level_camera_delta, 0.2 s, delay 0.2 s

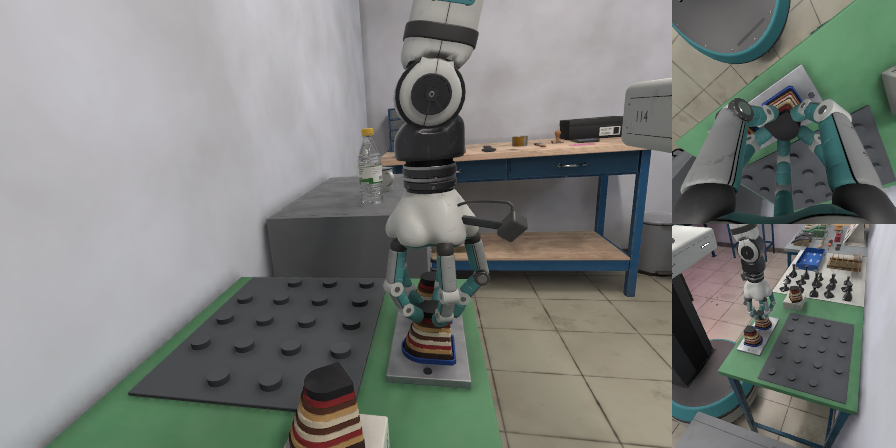R 101 235 448, 0 100 0, -98 0 22, 32, tips 0 -24 146, 23 -7 146, 14 20 146, -14 19 146, -22 -7 146. Base. Camera 303, -2 26 97, 100 9 0

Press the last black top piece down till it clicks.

R499496500500500500485t500512494i485503493m491488493r510487492l514503493 B500500500
